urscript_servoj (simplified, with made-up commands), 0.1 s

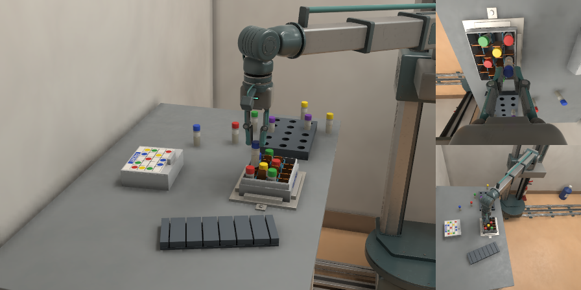R joints 40 95 207 209 0 -95 -38, 723 -557 128, 1 0 -100, -3 -100 0, 19. Torso joints 642. Base. Camera 1861 -372 635, -88 -22 -41, -24 97 0
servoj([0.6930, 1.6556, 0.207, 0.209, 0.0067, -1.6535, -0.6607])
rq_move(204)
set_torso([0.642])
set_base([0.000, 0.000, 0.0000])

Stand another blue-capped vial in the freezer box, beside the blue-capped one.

servoj([0.6930, 1.6162, 0.206, 0.208, 0.0067, -1.6136, -0.6611])
rq_move(217)
